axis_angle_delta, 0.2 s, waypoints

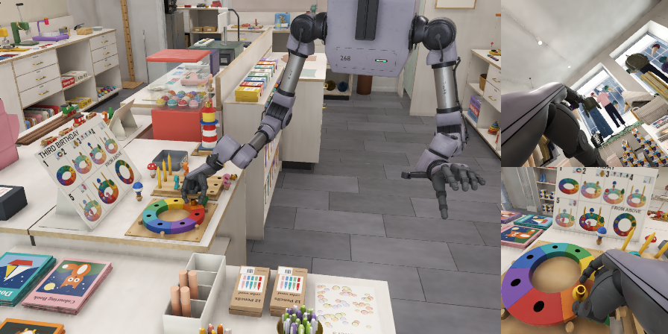R 478 -469 35, 44 11 -89, 8 -99 -8, 20, tips 15 22 124, 23 71 125, 5 43 73, -11 40 65, -27 38 59. L 602 333 269, 84 29 -45, -42 -16 -89, 96, tips 15 12 123, 26 -105 124, 5 -106 125, -16 -106 122, -40 -102 103. Base. Camera 1654 290 779, -83 -38 -41, -42 91 -1

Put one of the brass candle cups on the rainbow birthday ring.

right position: -0.1 0.0 -0.1; rotation: 0.36 0.90 -0.24 0.2; gripper: 1.5; thumb: 0.0 0.6 -0.1; index: 0.0 -0.2 0.0; middle: 0.0 0.0 0.0; ring: 0.0 0.0 0.0; little: 0.0 0.0 -0.1
left position: 0.0 0.0 0.0
base: 0.0 0.0 0.0
